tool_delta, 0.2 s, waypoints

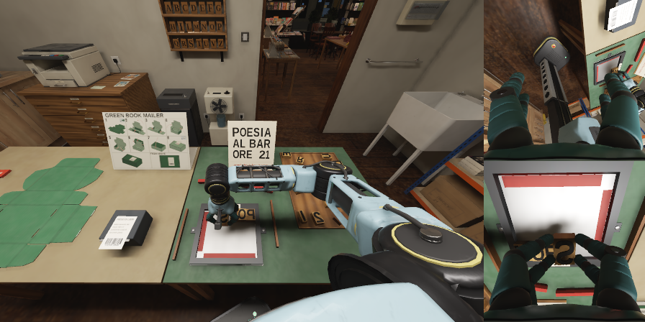R -65 560 275, 0 100 0, -100 0 0, 29, tips 19 -23 130, 19 23 131, -19 23 131, -19 -22 131. L -473 305 -89, 35 92 16, 28 -27 92, 112, tips 19 66 131, 19 -66 131, -19 -66 131, -19 66 131. Base. Camera 654, 0 70 71, 100 0 0

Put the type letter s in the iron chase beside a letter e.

R492505504500500500485t500508498i500486495m500486495r500514495 L500499500 B500500500
